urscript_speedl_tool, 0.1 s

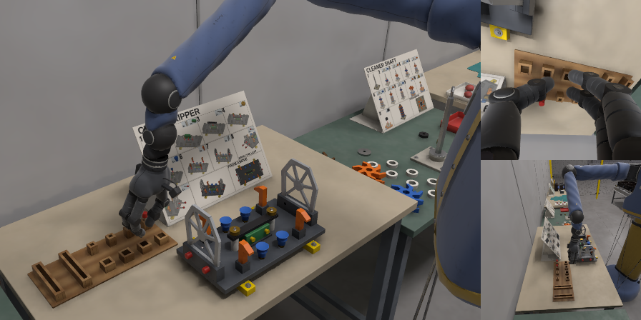R -233 796 1048, -22 98 1, -59 -12 -80, 20, tips 0 -22 177, 15 21 178, -15 20 178. Base. Camera 919, 1 50 86, 100 -1 0

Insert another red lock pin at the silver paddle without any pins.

speedl(in_tool([-0.139, -0.032, -0.008, -0.07, -0.91, 0.81]), a=5)
rq_move(221)
set_thumb([0.000, 0.000, 0.000])
set_index([0.000, 0.000, 0.000])
set_middle([0.000, 0.000, 0.000])
set_base([0.000, 0.000, 0.00])
